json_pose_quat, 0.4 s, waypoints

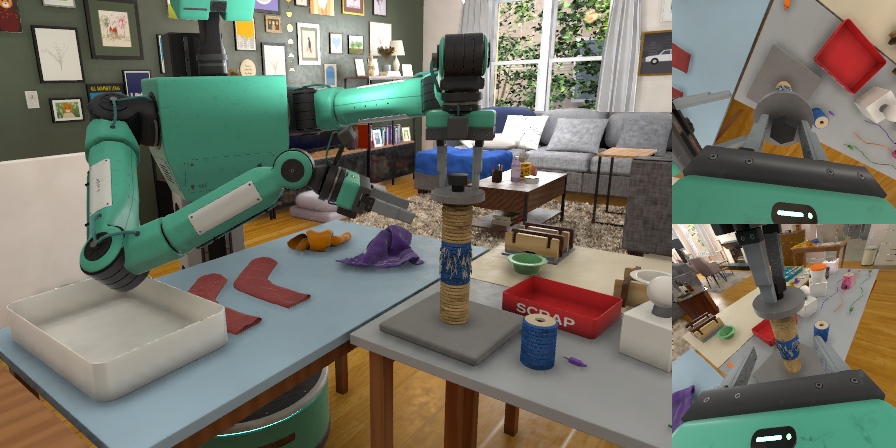R 666 139 878, 49 79 -38, 85 -53 0, 84. L 716 220 928, 0 1 -100, 78 63 0, 45. Base. Camera 1381 -405 1098, -84 47 -26, 50 87 -3
{"right": {"position": [0.666, 0.139, 0.878], "rotation": [0.272, -0.725, -0.403, -0.488], "gripper": 0.084}, "left": {"position": [0.716, 0.220, 0.928], "rotation": [0.002, -0.430, -0.903, -0.002], "gripper": 0.045}, "base": [0.000, 0.000, 0.000]}

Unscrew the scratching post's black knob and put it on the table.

{"left": {"rotation": [0.005, -0.712, -0.702, 0.002]}}
